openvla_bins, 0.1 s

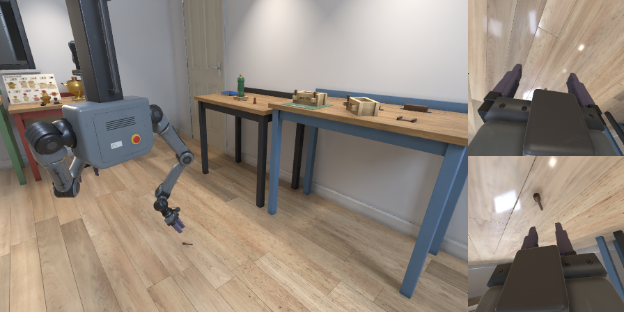R -341 470 1603, 56 79 24, 13 -37 92, 38. L -913 131 1558, 1 93 37, 58 -31 75, 94. Base. Camera 1148, -1 -93 -37

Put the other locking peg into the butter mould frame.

132 139 129 128 129 126 102 128 128 128 128 128 128 255 128 128 128
